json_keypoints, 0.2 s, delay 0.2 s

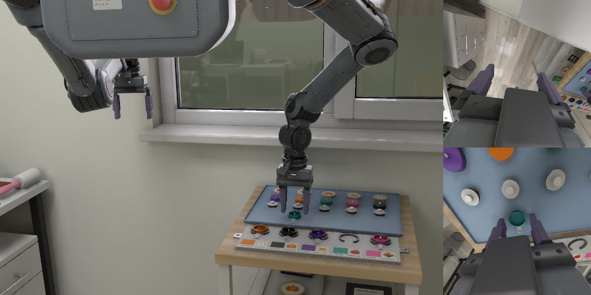R 405 -277 32, 0 0 -100, -17 -99 0, 52. L 599 229 264, 0 0 -100, 0 -100 0, 94. Base. Camera -943 -260 586, 95 13 -27, 12 -99 -4
{"right": {"points": [405.3, -276.8, 151.6, 411.3, -241.1, 31.6, 399.2, -312.0, 31.5]}, "left": {"points": [599.4, 228.9, 383.9, 599.4, 171.9, 264.0, 599.4, 285.9, 263.9]}, "base": [0.0, 0.0, 0.000]}

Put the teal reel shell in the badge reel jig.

{"right": {"points": [404.9, -276.6, 143.3, 409.4, -251.3, 23.3, 400.5, -301.5, 23.3]}, "left": {"points": [599.2, 229.0, 383.9, 599.3, 172.0, 263.9, 599.3, 286.0, 263.9]}, "base": [-0.1, -0.1, 0.000]}
